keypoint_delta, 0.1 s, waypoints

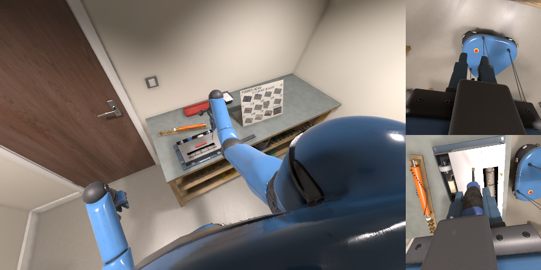R 70 709 639, 0 100 1, 48 0 -88, 30. L -378 759 160, 0 100 0, 89 0 45, 22. Base. Head -27 52. Camera 1763, 0 79 62, 100 0 0

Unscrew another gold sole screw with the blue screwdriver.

R499499500525501477478501524 L499500500501500500500500500 B500500500 E503500
